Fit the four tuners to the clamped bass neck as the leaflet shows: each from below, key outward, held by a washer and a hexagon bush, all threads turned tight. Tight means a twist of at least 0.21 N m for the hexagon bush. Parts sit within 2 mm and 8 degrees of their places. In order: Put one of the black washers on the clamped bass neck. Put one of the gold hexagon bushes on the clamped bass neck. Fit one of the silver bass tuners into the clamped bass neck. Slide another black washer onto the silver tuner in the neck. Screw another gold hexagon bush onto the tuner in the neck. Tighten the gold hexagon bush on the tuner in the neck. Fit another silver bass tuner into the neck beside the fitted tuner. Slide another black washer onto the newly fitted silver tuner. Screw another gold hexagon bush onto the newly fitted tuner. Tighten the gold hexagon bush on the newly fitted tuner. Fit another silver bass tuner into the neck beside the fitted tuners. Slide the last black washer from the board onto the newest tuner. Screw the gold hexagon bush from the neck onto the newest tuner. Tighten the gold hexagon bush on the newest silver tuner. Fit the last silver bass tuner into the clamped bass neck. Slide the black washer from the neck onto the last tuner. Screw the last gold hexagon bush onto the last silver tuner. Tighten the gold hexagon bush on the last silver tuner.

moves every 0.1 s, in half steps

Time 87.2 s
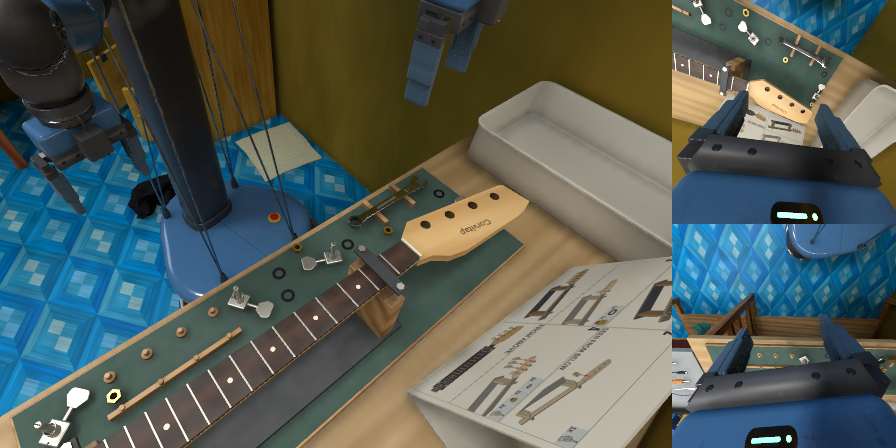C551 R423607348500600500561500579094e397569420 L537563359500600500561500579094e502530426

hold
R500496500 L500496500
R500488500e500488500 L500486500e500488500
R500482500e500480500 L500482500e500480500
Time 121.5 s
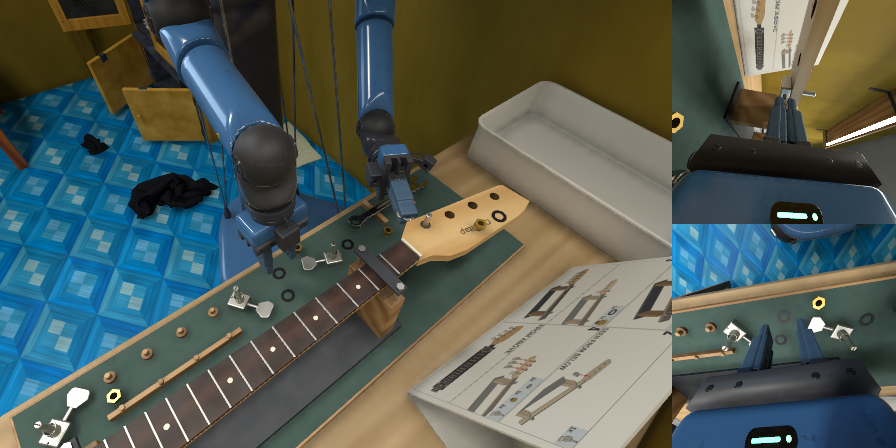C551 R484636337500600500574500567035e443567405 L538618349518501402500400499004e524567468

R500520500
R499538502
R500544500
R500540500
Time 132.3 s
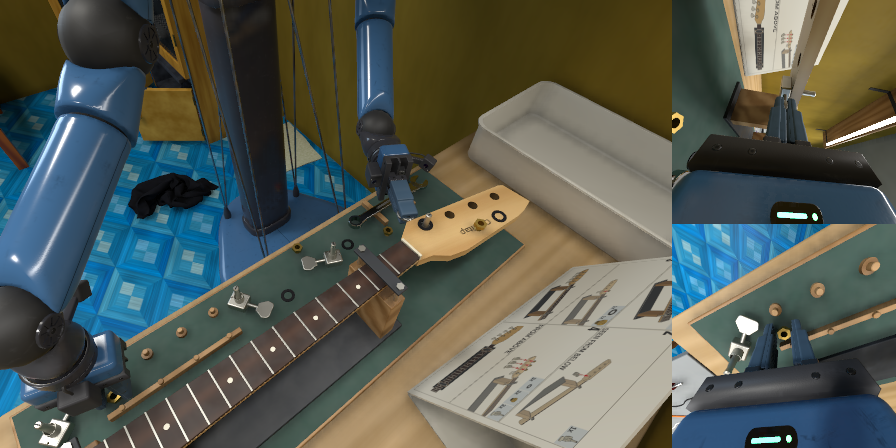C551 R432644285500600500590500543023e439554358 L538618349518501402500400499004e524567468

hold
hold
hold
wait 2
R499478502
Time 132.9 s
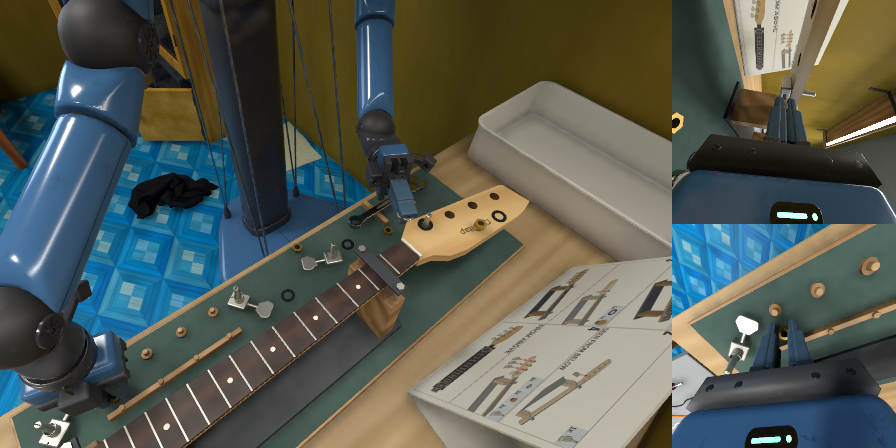C551 R432644285500600500590500543016e439554358 L538618349518501402500400499004e524567468

R501458503
R507452504500494500500
R516456508500486500500
R534462518500470500500
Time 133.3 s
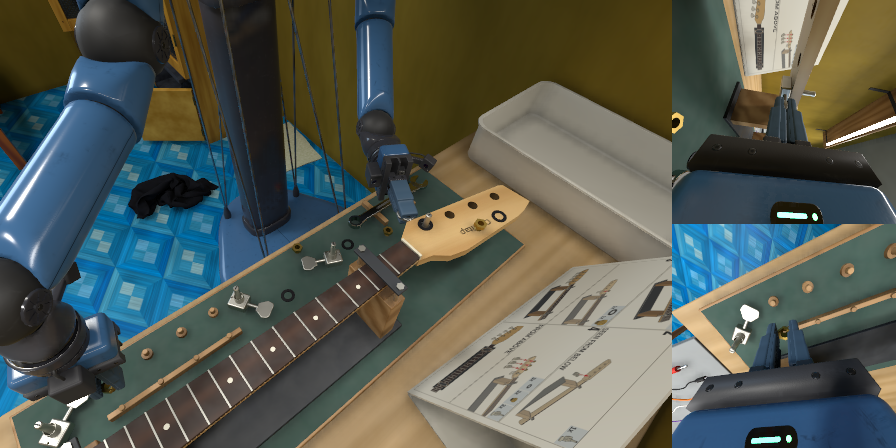C551 R434635285500600500588500547016e440557363 L538618349518501402500400499004e524567468

R551470527501454498500
R569466537500438500500
R585460543500428500500
R591458547500422500500
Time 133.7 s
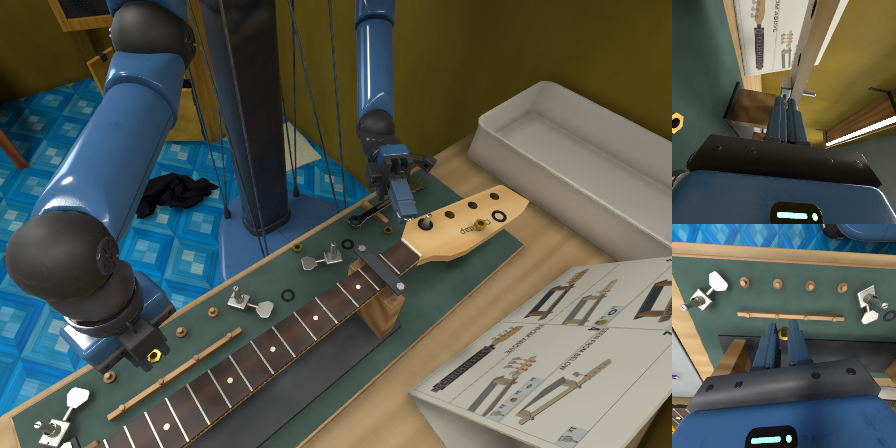C551 R448627293500600499559501580016e445561373 L538618349518501402500400499004e524567468

R591458547503418499500
R590458549503418499500
R591458547501420498500
R591458547501420498500
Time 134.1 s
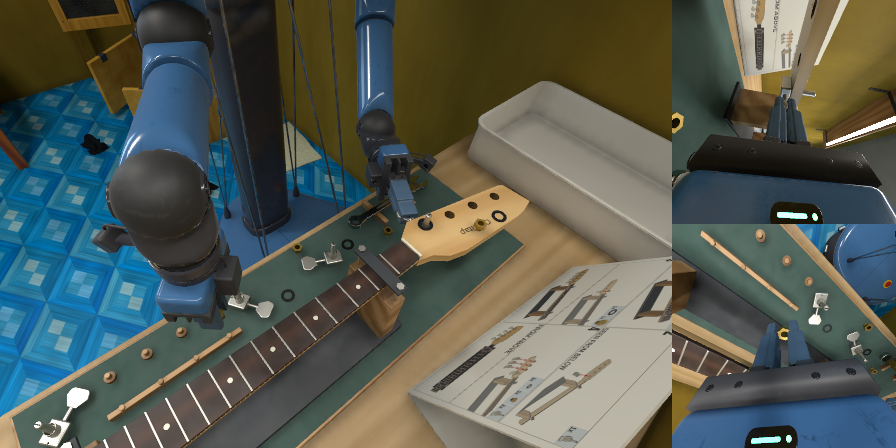C551 R468617303500600500502500600016e449564380 L538618349518501402500400499004e524567468

R591456547500420500500
R593456548500420500500
R593458548501418498500
R591458547503418499500
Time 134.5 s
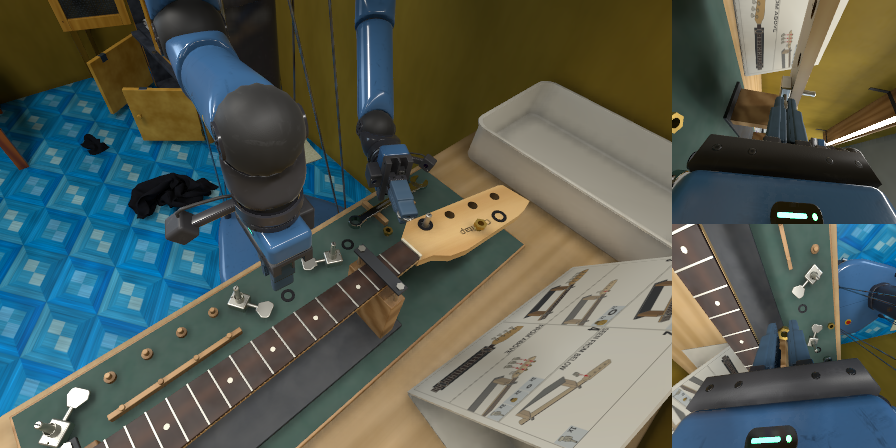C551 R489608313500600499444500583016e454564384 L538618349518501402500400499004e524567468

R591458547503420499500
R593464548501418498500
R596468548500416500500
R596476548500418500500
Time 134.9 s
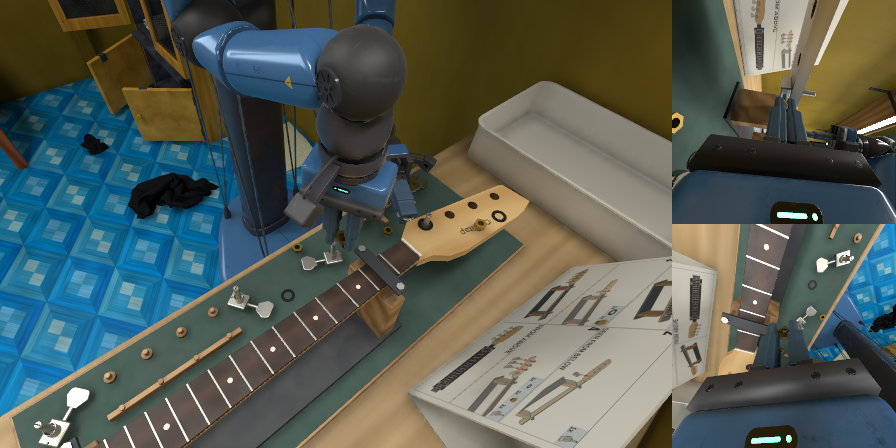C551 R512599325499600500404499527016e461563383 L538618349518501402500400499004e524567468

R595484549501418498500
R593492548501416498500
R593496548501418498500
R588498545501424498500
